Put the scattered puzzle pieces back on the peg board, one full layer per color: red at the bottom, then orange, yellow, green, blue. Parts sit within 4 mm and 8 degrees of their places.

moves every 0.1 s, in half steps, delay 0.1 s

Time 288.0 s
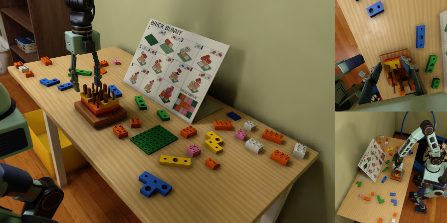C532 R432607463500600500576500565067e417469408

R526450489
R548470478
R567486464500502500500
R583496459500504500500
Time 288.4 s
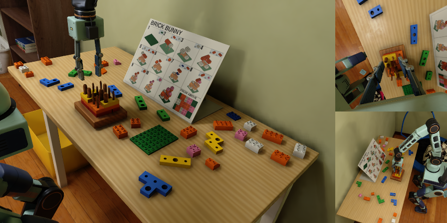C532 R438595460500600500577500564044e413466401

R590502455500504500500
R593502453
R595500452499502498500e537508487
R595500452499504498500
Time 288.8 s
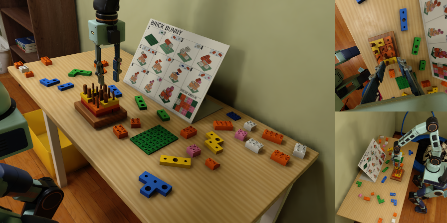C532 R456594451499600500578501562043e418466398

R593502453500504500500
R592502454500504500500
R595500452499504498500
R593502453
